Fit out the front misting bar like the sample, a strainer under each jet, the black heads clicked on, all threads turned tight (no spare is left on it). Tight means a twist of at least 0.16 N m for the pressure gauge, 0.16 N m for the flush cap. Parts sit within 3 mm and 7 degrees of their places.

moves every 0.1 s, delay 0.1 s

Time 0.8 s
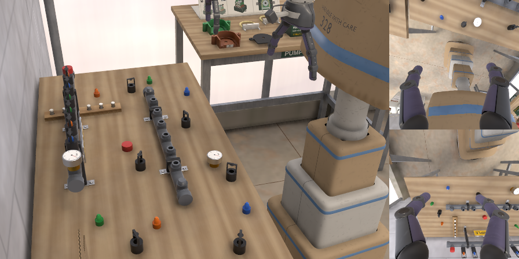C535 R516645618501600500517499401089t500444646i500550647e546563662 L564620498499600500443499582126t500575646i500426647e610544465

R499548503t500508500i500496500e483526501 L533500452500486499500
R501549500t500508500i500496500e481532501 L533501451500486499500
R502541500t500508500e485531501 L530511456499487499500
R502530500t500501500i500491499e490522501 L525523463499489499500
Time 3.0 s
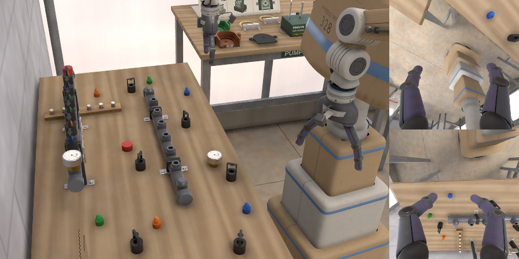C535 R516670619500600500516500401067t500458646i500542647e538578663 L581662471500600500423500564126t500575646i500426647e614569436

hold
hold
B504499503
B511496509
L499499500 B518494514
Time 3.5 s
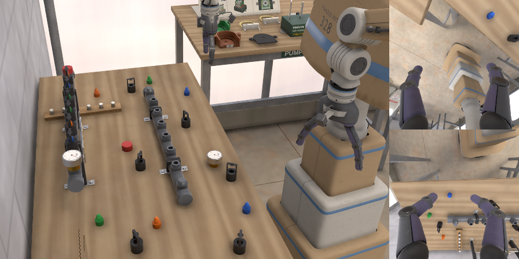C535 R514669617499600500517500402067t500458646i500542647e534578662 L581662471500600500423500563126t500575646i500426647e613569436

B525492519
B531491524
B536489528
B539488530
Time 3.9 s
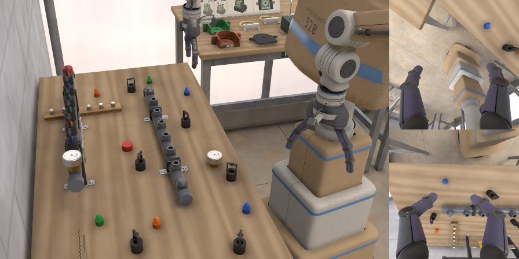C535 R496670608500600500524500403067t500458646i500542647e514578654 L573662467500600500418500558126t500575646i500426647e608569434

B542488532
B543488533
R502498500 B543488534
B542488533
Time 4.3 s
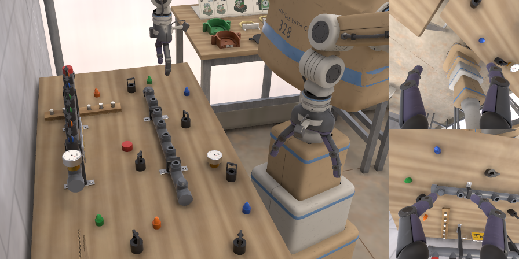C535 R473670594500600500534500406067t500458646i500542647e486578641 L564662461500600500413500549126t500575646i500426647e602569431

B538488529
B534490526
B529491522
B523493518
